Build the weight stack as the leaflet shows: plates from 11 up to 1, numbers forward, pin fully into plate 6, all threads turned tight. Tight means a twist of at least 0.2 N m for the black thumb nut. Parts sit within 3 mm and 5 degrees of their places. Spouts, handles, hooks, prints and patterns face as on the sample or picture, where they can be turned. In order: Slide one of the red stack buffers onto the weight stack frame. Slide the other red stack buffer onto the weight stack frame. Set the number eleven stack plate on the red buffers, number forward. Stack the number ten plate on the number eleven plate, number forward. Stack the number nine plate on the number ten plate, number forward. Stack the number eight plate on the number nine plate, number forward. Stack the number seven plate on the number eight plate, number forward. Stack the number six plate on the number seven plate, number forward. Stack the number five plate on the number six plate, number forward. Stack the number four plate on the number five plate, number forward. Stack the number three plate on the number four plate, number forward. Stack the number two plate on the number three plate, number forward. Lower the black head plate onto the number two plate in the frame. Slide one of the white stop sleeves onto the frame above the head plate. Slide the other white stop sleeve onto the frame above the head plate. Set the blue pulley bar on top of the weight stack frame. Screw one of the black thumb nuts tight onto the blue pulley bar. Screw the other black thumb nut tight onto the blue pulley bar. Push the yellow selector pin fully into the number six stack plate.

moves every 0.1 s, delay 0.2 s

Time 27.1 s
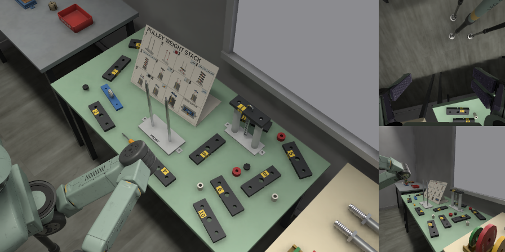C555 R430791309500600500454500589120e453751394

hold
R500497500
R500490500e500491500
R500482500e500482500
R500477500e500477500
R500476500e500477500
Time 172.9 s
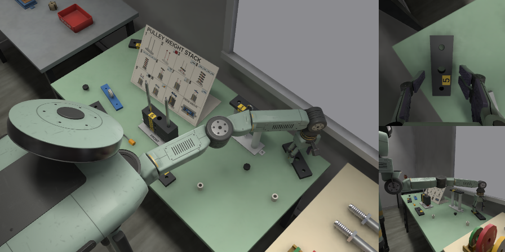C555 R604841451500600500405500470074e516774434

hold
hold
R500501501
hold
hold
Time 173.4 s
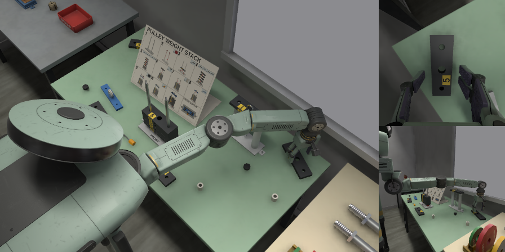C555 R604841452500600500405500470074e516774434

hold
R500510499
R500519499
R500523500
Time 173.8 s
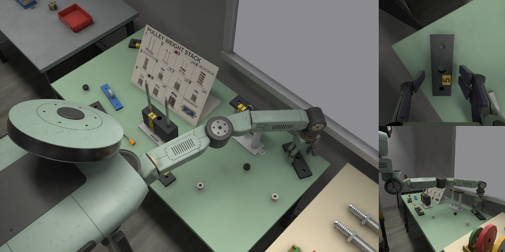C555 R604842452500600500405500470074e516775434

R500520501
R500513500
R501506500
hold
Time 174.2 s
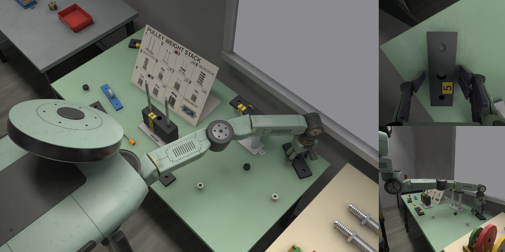C555 R604850452500600500405500470074e516779433

R500501500
hold
R499500501500500500460
R500500500500500500460
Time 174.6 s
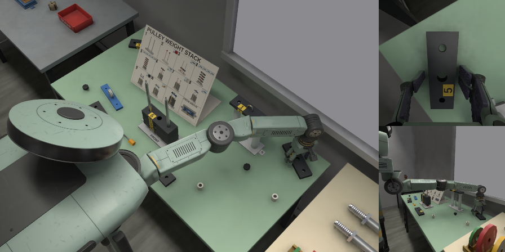C555 R604851452500600500405500470074e517779433

R500500500500500500460
R500500499500500500460
R500500500500500500460
R500501500500500500460
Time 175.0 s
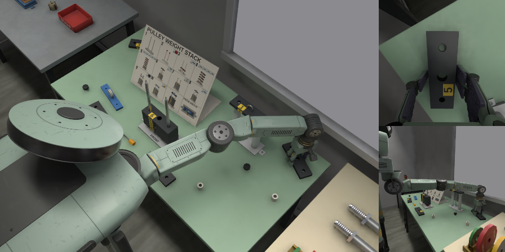C555 R604851452500600500405500470055e516779433

R500501500500500500490
R500501500500500500490
R500501500500500500490
hold
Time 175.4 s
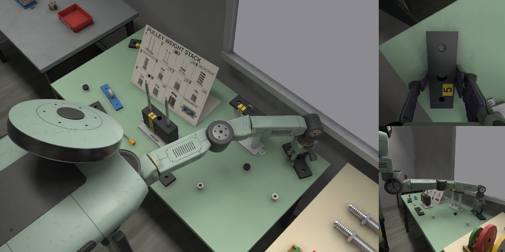C555 R604851452500600500405500470055e516779433

hold
hold
hold
hold
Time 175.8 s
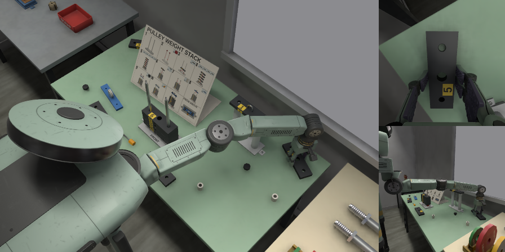C555 R604851452500600500405500470054e516779433

R500491500
R499480500
R495467498500499500500
R488463495500497499500
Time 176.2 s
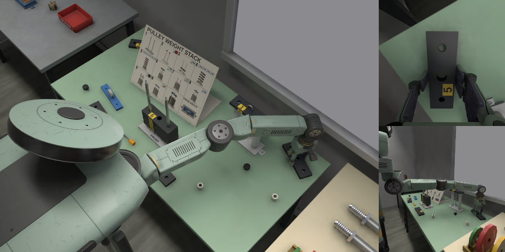C555 R604847451499600500405500470054e516778434

R476469491500495499500
R464480487499492500500
R454488482499490500500
R445491477499488500500e454474537
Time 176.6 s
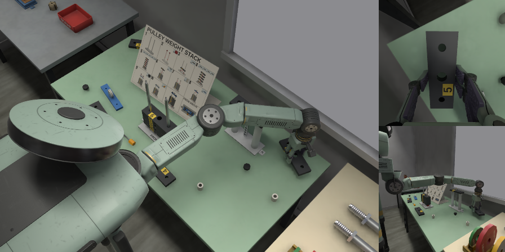C555 R595838448500600501407501463054e504767448

R440492475499487500500e454473531
R438492475499487501500e456473524
R438492476499486501500
R440492479499486501500
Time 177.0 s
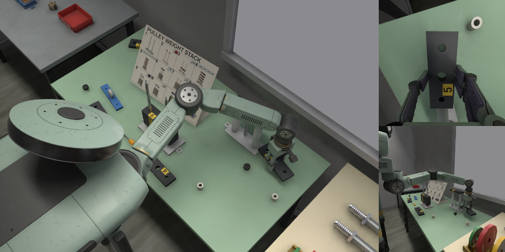C555 R571836439501600501415501447054e485757462

R447494485499488501500
R454496489499489501500
R466496493500492501500
R477496495500494500500e482500506
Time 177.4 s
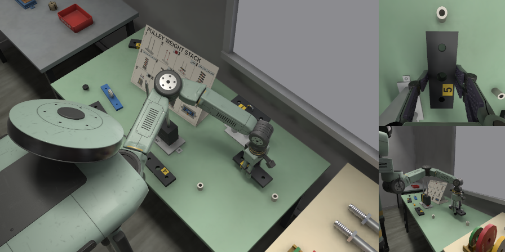C555 R549835432500600500426500433054e469749467

R488496497
hold
hold
hold
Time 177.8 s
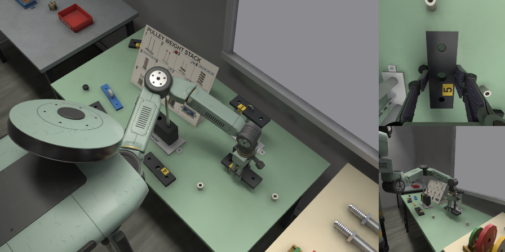C555 R542835431500600500430500429054e464749469

R500497500
B499501500
B492506500
B480516501
B468525501
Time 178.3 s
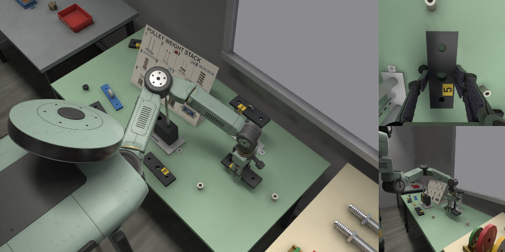C555 R542835431500600500430500429054e463749469

B463530501
B465528501
B475520501
B488509500
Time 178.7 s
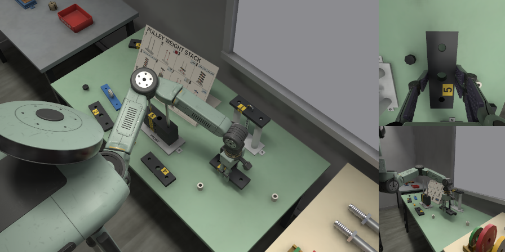C555 R525835430500600500430500429054e445749468

hold
hold
hold
hold
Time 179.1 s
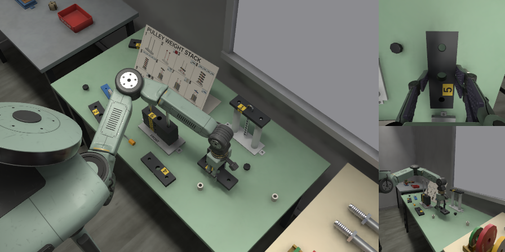C555 R519835429500600500430500429054e441749467

hold
hold
R498489501500499500500
R495482502500498500500e491501503
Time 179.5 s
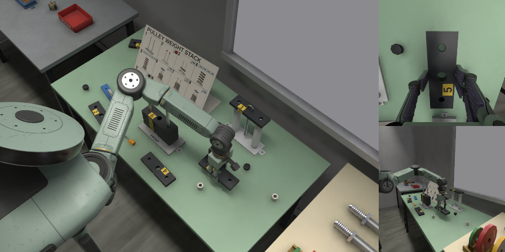C555 R519835429500600500430500429054e441749467

R489485505500494500500e484508507
R480496510500489500500e479507507
R468506516500481500500
R460511521500476500500
